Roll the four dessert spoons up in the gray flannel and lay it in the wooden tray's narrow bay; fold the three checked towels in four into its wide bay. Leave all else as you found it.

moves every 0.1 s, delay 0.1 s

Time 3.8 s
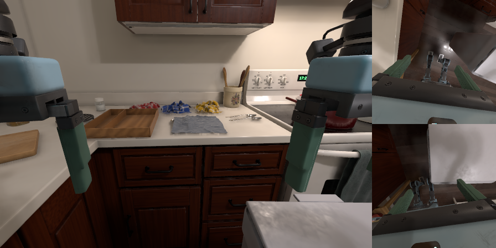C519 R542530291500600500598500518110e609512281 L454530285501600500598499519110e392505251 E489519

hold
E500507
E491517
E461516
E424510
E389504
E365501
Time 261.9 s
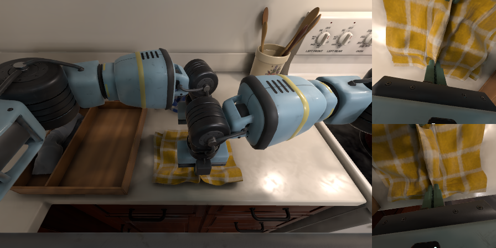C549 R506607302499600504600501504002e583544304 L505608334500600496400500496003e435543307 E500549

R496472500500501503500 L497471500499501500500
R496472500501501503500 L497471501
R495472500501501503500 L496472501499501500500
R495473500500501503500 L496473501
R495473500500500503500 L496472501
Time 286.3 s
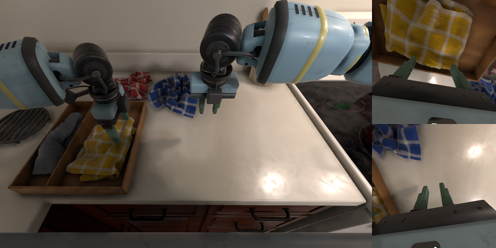C549 R514585340500599517600500500028e586529302 L445600333499600500500500600086e383540289 E500549

L492514500
L499515500
L506516500
L511516500
L512515500500500500497e509503507
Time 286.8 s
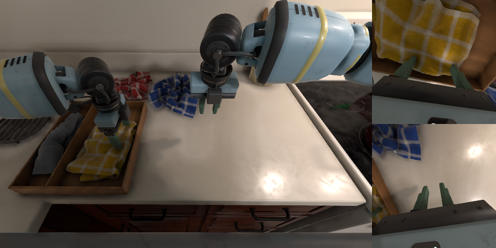C549 R514585340500599517600500500028e586529302 L446608333499600500500500600086e384544290 E500549

L509513500
L505510500
L502506500
hold
hold
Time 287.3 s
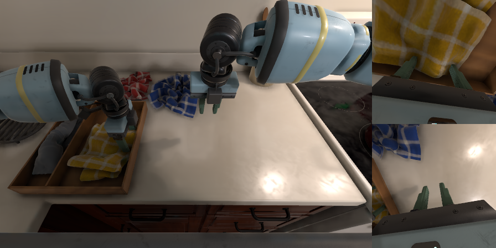C549 R514585340500599517600500500028e586529302 L449612333499600500500500600083e386545291 E500549

hold
L500502499
L500503499
hold
L500503500
hold
L500503499
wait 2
L499497500
L499490500
L498482499500500499500
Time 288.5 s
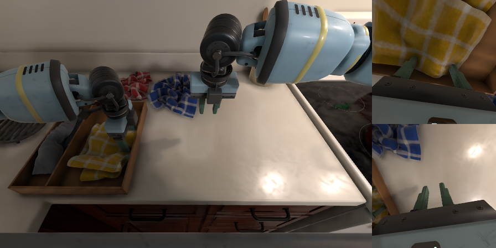C549 R514585340500599517600500500028e586529302 L448612333499600500500500600083e386545291 E500549

L497477496
L494483489
L493492481
L492498476
L491500474
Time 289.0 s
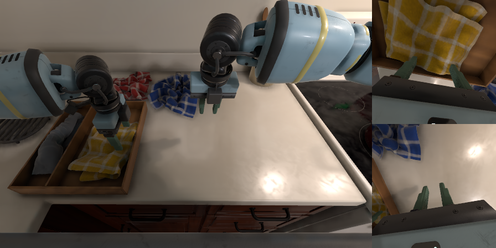C549 R514585340500599517600500500028e586529302 L446603327500600500500500600083e380541286 E500549

L492502474
L496505477
L503513486
L509520494e505506505
L509520498e507505507
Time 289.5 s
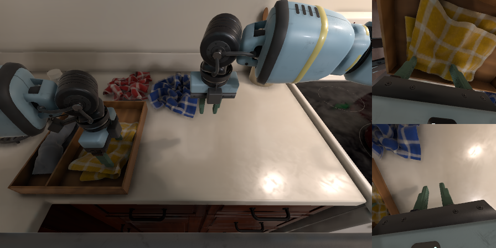C549 R514585340500599517600500500028e586529302 L444608316500600500500500600083e376544283 E500549

L506514501
L503508500
hold
hold
hold
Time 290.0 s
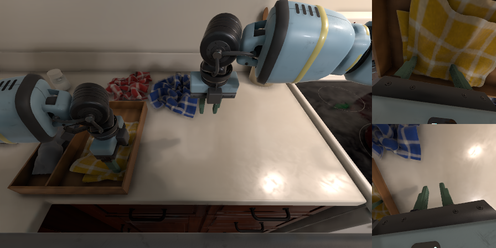C549 R514585340500599517600500500028e586529302 L447612316500600500500500600082e378545285 E500549

L500502500
L500503500
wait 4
L500494500
L500484500
L501473501500501500500
L501467502500503501496
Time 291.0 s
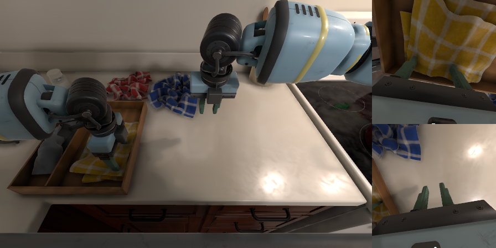C549 R514585340500599517600500500028e586529302 L447607316500600500500500600083e378543284 E500549

L504473507501507501500
L508483512502511502493
L509490516502514503500
L510494518502516503494
L511496519502517503500e517493512
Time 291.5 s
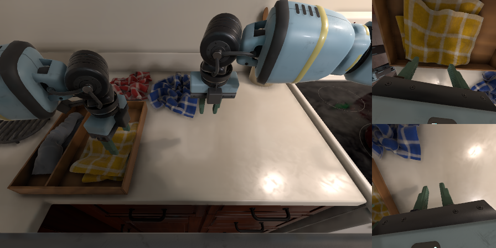C549 R514585340500599517600500500028e586529302 L450596322497600503519498598068e381538287 E500549

L511495519502517503494
L510495518502516503500
L510496518503516503495
L511495519503517503500
L511495519502517503494
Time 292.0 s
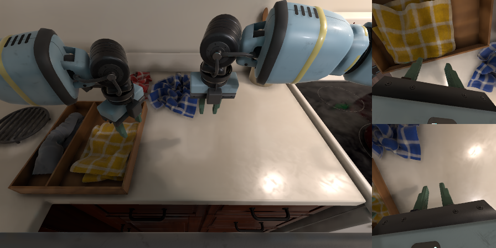C549 R514585340500599517600500500028e586529302 L457594333492599509552496585056e392535295 E500549

L511495518502517503500
L511496518503517503494
L511496519503516503500
L511495519502516503494
L511495518502517503500
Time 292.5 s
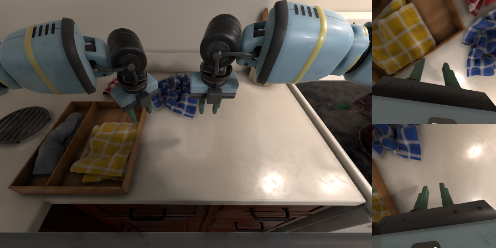C549 R514585340500599517600500500028e586529302 L463591344490598516577497564038e400534299 E500549

L511495518503517503495
L511495519503516503500
L511496518502515503497
L509497515502513502500
L506497510502510502500
